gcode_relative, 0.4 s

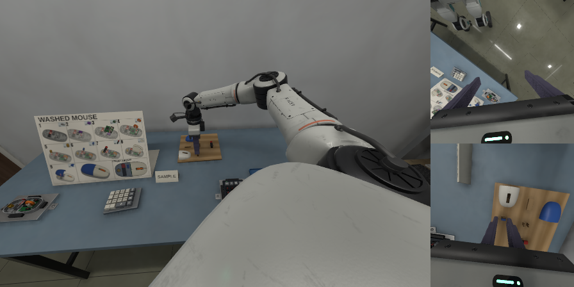R 529 -443 53, 0 0 -100, 68 -73 0, 25. L 519 319 421, 0 0 -100, 0 100 0, 128. Base. Head -52 40. Camera 122 -67 550, 47 -61 -64, -79 -61 0

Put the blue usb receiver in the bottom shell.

T1 G91 G1 X1.8 Y-2.3 Z-11.7 A0.0 B0.0 C0.0 S24.0
